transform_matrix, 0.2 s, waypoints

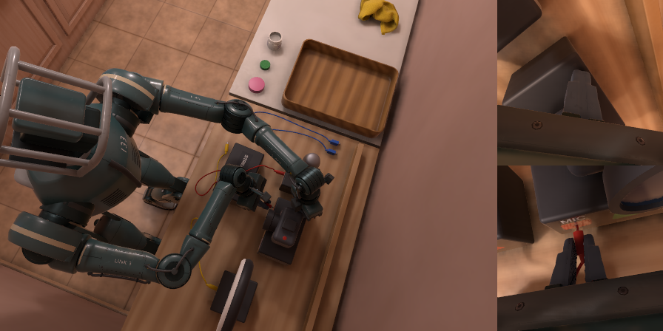R 521 111 51, 57 -1 -82, -3 -100 -1, 11. L 645 114 89, 18 -19 -97, 67 -70 26, 0. Base. Camera 495 -166 1171, -6 32 -94, 94 34 5
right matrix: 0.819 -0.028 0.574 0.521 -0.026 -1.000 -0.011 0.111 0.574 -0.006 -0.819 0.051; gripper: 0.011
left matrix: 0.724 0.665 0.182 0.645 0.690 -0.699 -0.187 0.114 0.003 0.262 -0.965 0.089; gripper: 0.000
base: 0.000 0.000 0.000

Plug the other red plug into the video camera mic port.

right matrix: 0.818 -0.030 0.574 0.525 -0.027 -1.000 -0.013 0.111 0.574 -0.005 -0.819 0.049; gripper: 0.000
left matrix: 0.724 0.668 0.172 0.645 0.690 -0.701 -0.182 0.114 -0.001 0.251 -0.968 0.076
